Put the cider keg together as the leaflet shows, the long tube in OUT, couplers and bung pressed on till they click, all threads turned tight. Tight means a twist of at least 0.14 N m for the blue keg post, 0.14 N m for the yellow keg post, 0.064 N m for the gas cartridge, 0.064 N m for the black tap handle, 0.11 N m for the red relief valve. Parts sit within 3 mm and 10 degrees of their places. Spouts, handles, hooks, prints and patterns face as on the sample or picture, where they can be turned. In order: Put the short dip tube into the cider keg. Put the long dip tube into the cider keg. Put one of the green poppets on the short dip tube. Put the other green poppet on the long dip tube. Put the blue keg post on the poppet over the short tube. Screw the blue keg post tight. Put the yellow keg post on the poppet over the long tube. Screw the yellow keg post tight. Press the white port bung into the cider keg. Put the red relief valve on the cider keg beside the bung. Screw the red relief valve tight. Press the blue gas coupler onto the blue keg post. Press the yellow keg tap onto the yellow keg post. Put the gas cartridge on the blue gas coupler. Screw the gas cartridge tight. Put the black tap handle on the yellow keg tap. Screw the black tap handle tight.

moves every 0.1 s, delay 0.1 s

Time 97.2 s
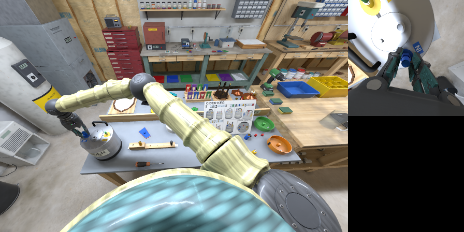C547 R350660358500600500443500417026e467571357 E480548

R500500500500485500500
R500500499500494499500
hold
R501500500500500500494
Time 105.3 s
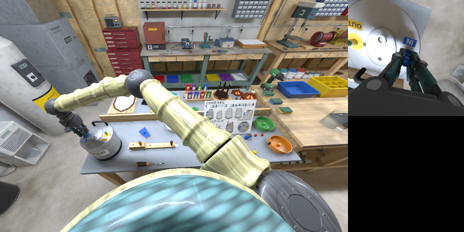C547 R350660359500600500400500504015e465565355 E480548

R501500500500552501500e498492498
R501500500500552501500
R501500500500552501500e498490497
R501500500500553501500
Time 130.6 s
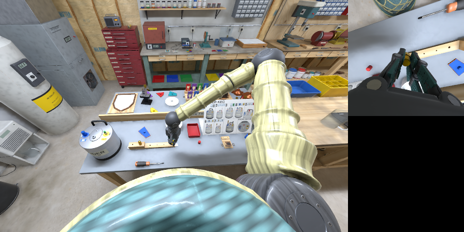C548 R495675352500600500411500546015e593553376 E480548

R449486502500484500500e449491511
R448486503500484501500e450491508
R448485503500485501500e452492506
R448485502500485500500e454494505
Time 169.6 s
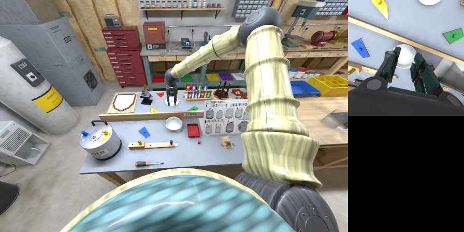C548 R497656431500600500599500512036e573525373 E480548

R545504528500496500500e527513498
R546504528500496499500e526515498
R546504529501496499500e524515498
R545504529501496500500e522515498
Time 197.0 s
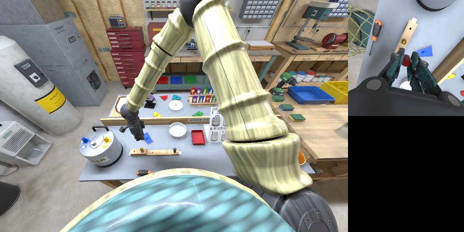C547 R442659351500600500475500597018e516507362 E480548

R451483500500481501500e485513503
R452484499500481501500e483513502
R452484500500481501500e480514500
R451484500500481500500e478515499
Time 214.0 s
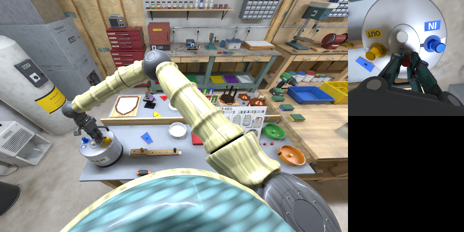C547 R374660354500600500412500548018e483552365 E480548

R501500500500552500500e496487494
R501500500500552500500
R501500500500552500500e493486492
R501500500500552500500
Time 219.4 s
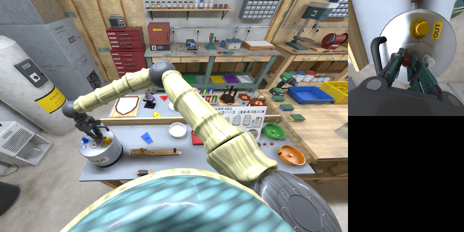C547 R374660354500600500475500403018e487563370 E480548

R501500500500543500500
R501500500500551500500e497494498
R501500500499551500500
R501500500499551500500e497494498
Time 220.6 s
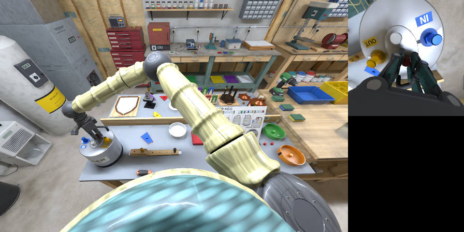C547 R374660354500600500426500567018e483553366 E480548

R501500500500551500500
R501500500500551500500e495488494
R501500500500552500500
R501500500500552500500e492485491
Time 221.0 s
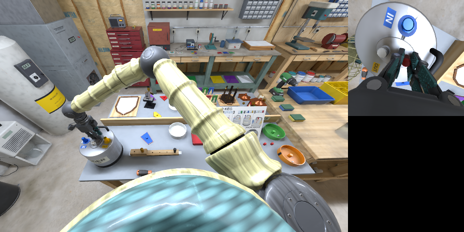C547 R374660354500600500495500600018e481548364 E480548

R501500500500553500500
R501500500500553500500e492484490
R501500500500553500500
R501500500500553500500e491484488
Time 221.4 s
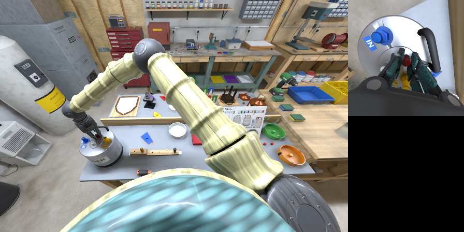C547 R374660354500600500569500573018e477541359 E480548

R501501500500553500500
R500501500500550501500
R500501500500542501500e491486487
R500500500500533500500
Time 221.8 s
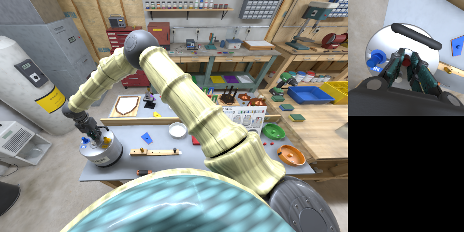C547 R373660354500600500600500503018e472534353 E480548

R501500500500526500500
R500500499500519500500e496494494
R500500499500509500500
R500500500500503500500
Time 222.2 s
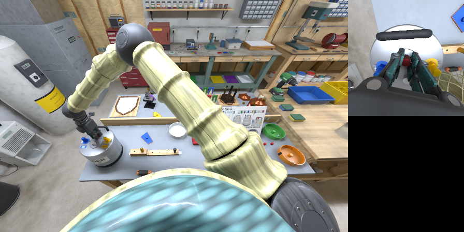C547 R374660354500600500593500463018e470530350 E480548

hold
hold
R500500499500501500515
hold
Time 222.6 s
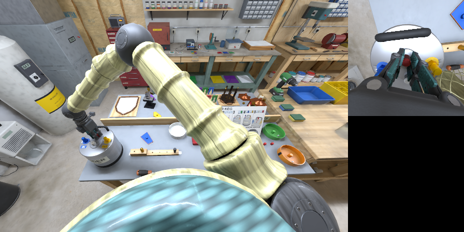C547 R374660354500600500593500462018e470530349 E480548

R500500500500500500500
hold
hold
hold
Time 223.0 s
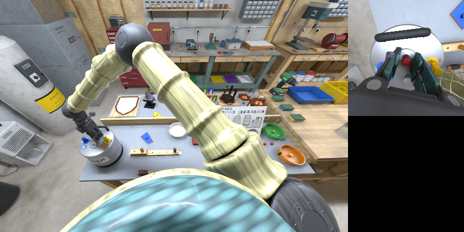C547 R374660354500600500592500462033e470530349 E480548

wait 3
R500500499
hold
hold
R501486500500498500500
R504471501500494500518
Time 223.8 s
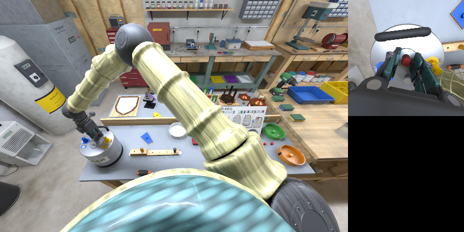C547 R374660354500600500593500462033e470530349 E480548

R517465504500489500500e525477508
R531469505500486500500e536476514
R543479510500484500500e542478517
R551490511499483500500e544483519
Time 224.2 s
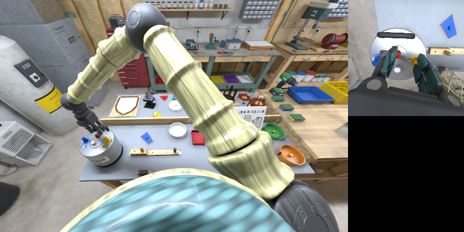C547 R383646356500600501598501479051e480520352 E480548

R554496512499483499500e546486519
R554498511500483499500e546489518
R553498511500484500500e547491516
R555498512500484499500e549492515
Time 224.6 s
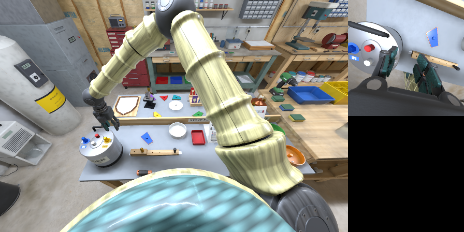C547 R406644361499600500600501505051e500513360 E480548

R555498512500483499500e549494514
R553498512500483499500e550495512
R553498512500484499500e550497510
R553498512500484499500e552498508
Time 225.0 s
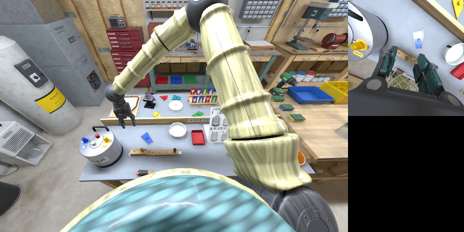C547 R430643366499600500595500531051e522510366 E480548

R554498512500483499500e553499506
R554498511500483499500e554500504
R553498511500484499500e554501502
R553499512500484499500e555502500
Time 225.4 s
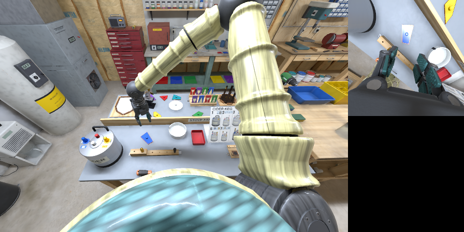C548 R454642371499600500584500554051e546509368 E480548

R553498512500483499500e555504497
R553498512500484499500e555505494
R553498511500484499500e556506492
R553498511500484499500e556507489
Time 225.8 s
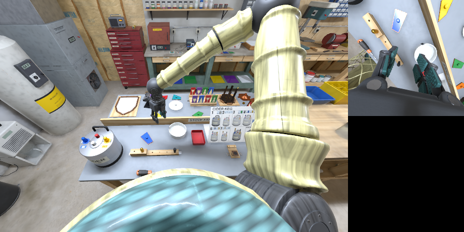C548 R481641377499600500565500576051e578512366 E480548

R553497512500484499500e556508486
R553497512500483499500e555510484
R553498512500483499500e554511482
R552498512500484499500e553513479
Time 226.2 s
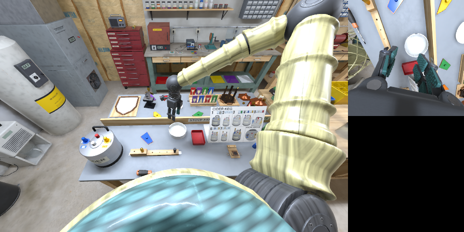C548 R502640381499600500547501589051e597515361 E480548

R553498512501484499500e552515476
R553497512501484499500e551517474
R553497512500484499500e549519472
R553498512500484499500e546521471
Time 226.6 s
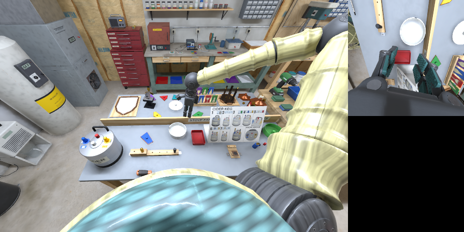C547 R525640387499600500523500597051e621523350 E480548

R553498512500483499500e545523469
R553497512501483499500e544526467
R553498513501484499500e541530467
R553498513500484498500e537532468
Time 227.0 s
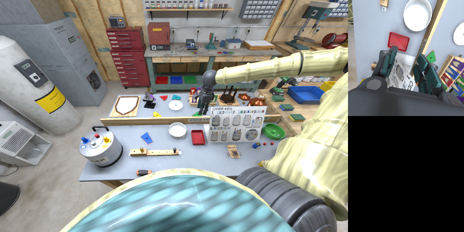C548 R549639391498600500497500600051e643534336 E480548

R553499513500484498500
R553499512500484499500
R554500512501484499500
R553500512501484498500e525552469
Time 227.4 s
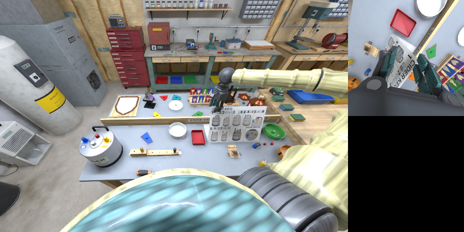C548 R572639397498600500472500596051e659551320 E480548

R551502512500484498500e520557474
R547503512500485498500
R539503509500489498500
R528500506500493499500e505521488
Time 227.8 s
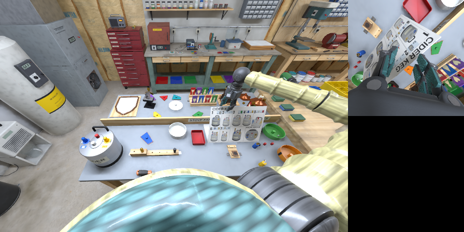C548 R593640401499600500450500587051e667575307 E480548

R514499503500496499500e503508493
Re501501498
hold
hold
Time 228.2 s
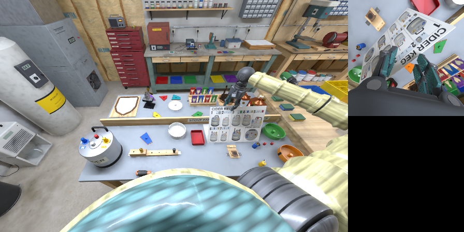C548 R597641402499600500445500584051e666581304 E480548

hold
hold
R496499499
R494498500
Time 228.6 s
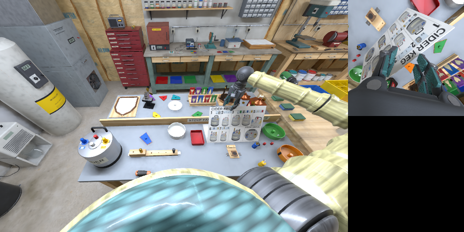C548 R596641402500600500446500584051e665580304 E480548

hold
R497500499
hold
hold
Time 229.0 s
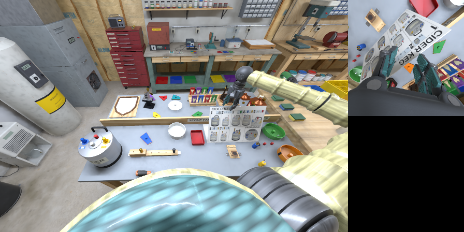C548 R595640402500600500446500584051e666578305 E480548

hold
R502501500 B500500497
B500500486
B500500469
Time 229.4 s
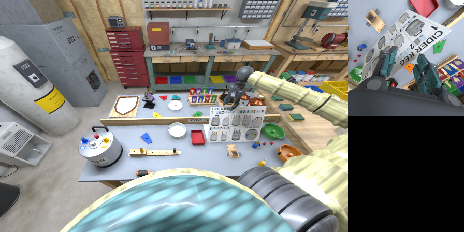C548 R598640402500600500446500584051e668579306 E480548

R505501499 B500500453
B500500442
R501499498 B500500437
B500500436
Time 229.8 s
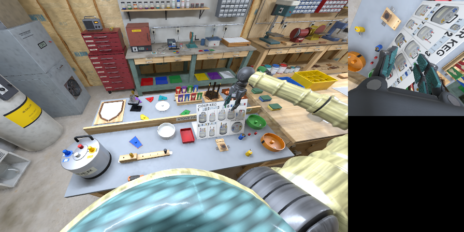C548 R598641402499600499446500584051e666581309 E480548

B500500441
B500500452
B500500466
R492498500 B500500482
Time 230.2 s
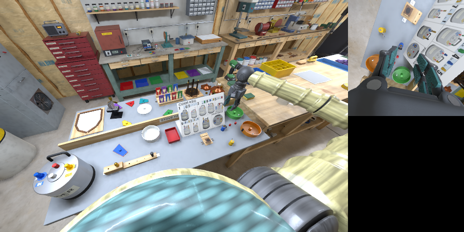C548 R595641401499600500446500584051e662581306 E480548

hold
R491498500
hold
hold
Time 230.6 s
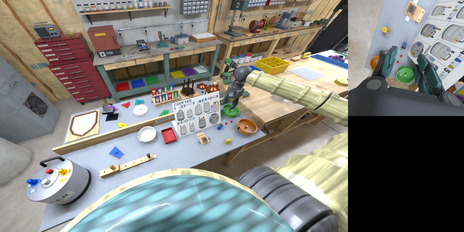C548 R591641400499600499446500584051e659578303 E480548

hold
hold
hold
hold
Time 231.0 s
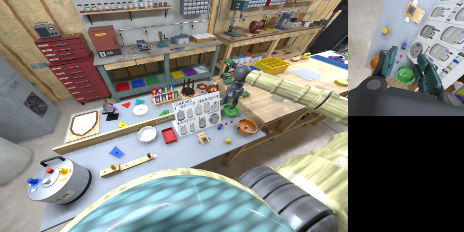C548 R591640400500600500446500584051e661577304 E480548

hold
R502513499
R503526500
R505537501
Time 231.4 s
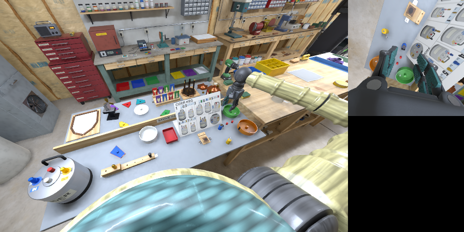C548 R595645401500600499446501584051e665579305 E480548

R506544502
R506548501
R507548501
R506548501
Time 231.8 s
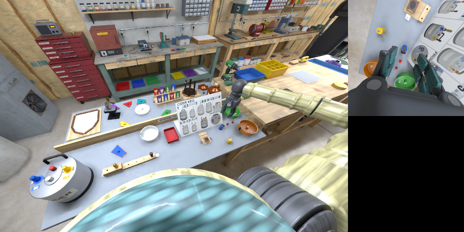C547 R599661402500600499446501584051e669577308 E480548

R503546501
R500541500
R498534498
R497525498
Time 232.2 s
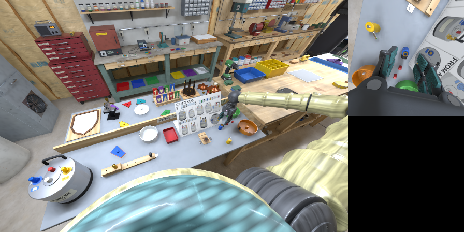C548 R598684401500600499446501584051e659566317 E480548

R496517498
R496508498
hold
hold
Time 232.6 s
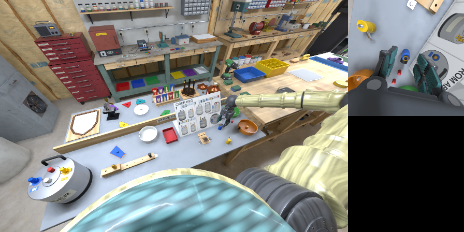C548 R597689401500600499446500584051e656563320 E480548

hold
hold
hold
R501501500
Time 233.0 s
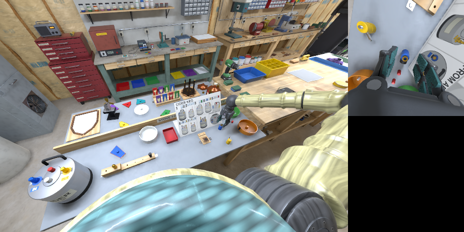C548 R597688401500600500446500584051e657563321 E480548

R504502500
R505503500
hold
hold
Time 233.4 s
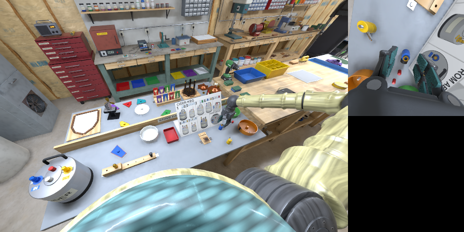C548 R601689402500600500446500584051e660564321 E480548

hold
hold
R502509504500500500490
R503518506
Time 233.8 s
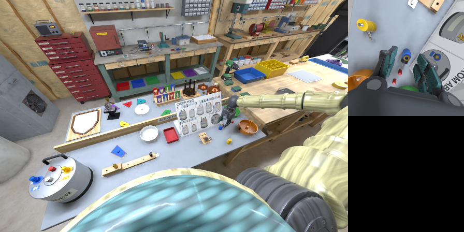C548 R601690402499600500446500584051e659564321 E480548

R502524505
R501526503e487500519
R499526500e488502517
R499525499e488504517
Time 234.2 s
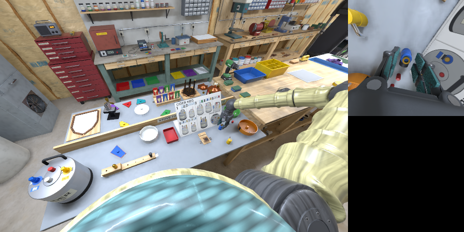C548 R602701404500600499446501584041e652561329 E480548

R498521499
R499516499501500500460
R500509499
R500503499500500500500
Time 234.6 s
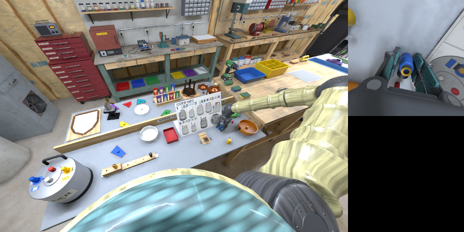C548 R603710404500600500446500584028e648563337 E480548

R500502500
hold
hold
R500488499500502500500
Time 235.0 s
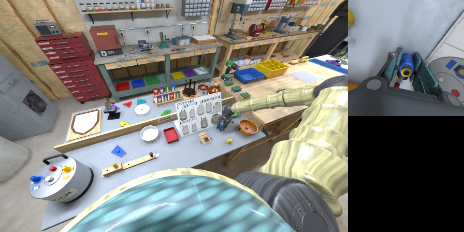C547 R604710405500600500446500584027e649563338 E480548

R496474499500506500500e513497483
R483463496500509500500
R471460492500511499500
R460464490500511499500
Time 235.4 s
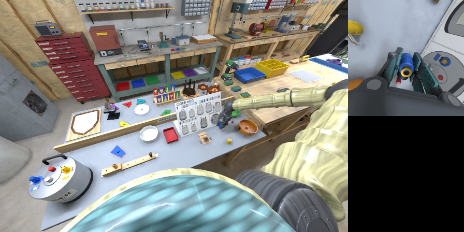C548 R597699403499600500455500589027e651562331 E480548

R452471489500511500500e493487507
R448476488499512500500e487486514
R447478487499512500500e483486518
R448480487500512500500e482486518
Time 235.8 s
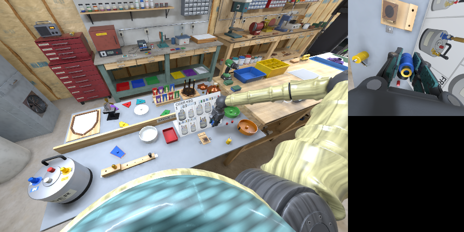C548 R576687398500600500472500596027e645554333 E480548

R448482488500512500500e480486519
R449483488500512501500e478486519
R451483488499512501500e478488518
R453483489499512501500e477488518
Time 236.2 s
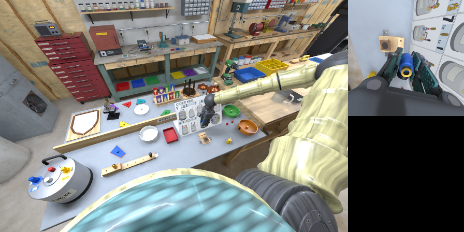C548 R553677393501600500492500600027e635544347 E480548

R454484490500511501500e474487519
R455485490500511501500e470486520
R454485489499512501500e468486520
R449483488500512501500e465485520
